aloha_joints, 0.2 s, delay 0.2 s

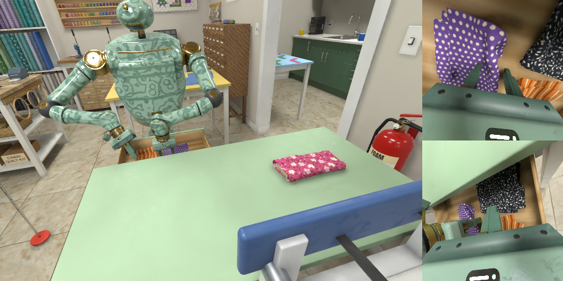R joints 45 54 -77 127 40 -60 104, 401 -130 782, 44 41 -80, -1 -88 -47, 0. L joints 65 14 -96 95 84 -99 116, 374 20 712, 1 4 -100, -1 -100 -4, 48. Torso joints 288. Base. Camera 1294 47 1338, -84 19 -51, 25 97 -5
[1.130, 0.248, -1.684, 1.664, 1.470, -1.721, 2.031, 0.43, 0.777, 0.948, -1.341, 2.222, 0.702, -1.052, 1.820, 0.00, 0.288, 0.000, 0.000, 0.000]

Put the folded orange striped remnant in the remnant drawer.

[1.130, 0.250, -1.687, 1.658, 1.472, -1.724, 2.027, 0.29, 0.777, 0.948, -1.341, 2.222, 0.702, -1.053, 1.820, 0.00, 0.288, 0.000, 0.000, 0.000]
